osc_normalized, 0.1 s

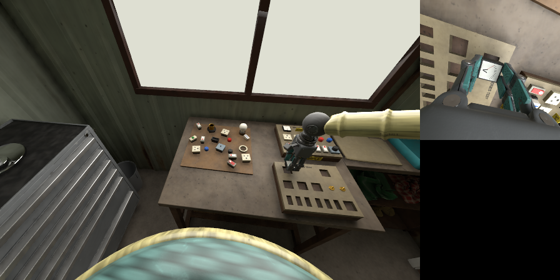R 626 -289 102, 1 0 -100, 100 8 1, 44. Base. Camera 130 13 689, 70 12 -71, 17 -99 0

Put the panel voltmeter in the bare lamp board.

[-0.003, 0.013, -0.020, 0.001, -0.001, -0.007, 0.42, 0.000, 0.000, 0.000]
